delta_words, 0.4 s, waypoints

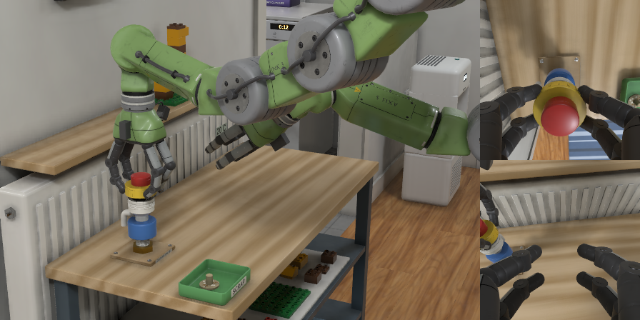R -27 478 1464, -67 62 42, 53 0 85, 39, tips 18 -28 147, 18 28 147, -18 27 147, -18 -27 147. L -181 518 1382, 0 100 0, 87 0 -49, 37, tips 19 26 145, 18 -27 145, -18 -28 145, -18 27 145. Base. Camera 654, 0 32 95, 100 0 0

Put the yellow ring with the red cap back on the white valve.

R right 0 close 1t500500500i500499500m500500500r500500500 L down 8 tipaway 0 close 15t499460479i504556461m504556459r504444460 B500500500
